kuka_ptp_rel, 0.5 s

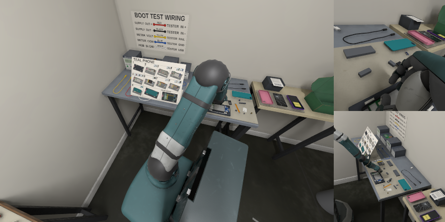R joints 100 33 108 -8 40, -16 -619 908, 33 -31 -89, -65 -76 2, 13, tips 17 27 106, 18 67 108, 7 44 75. Torso joints 592. Base. Head -59 50. Camera -20 107 1540, 33 -55 -77, -86 -51 0

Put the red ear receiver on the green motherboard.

GRIP(13.0)
SET_base({forward 132.9, left -10.0, turn_left -8.87})
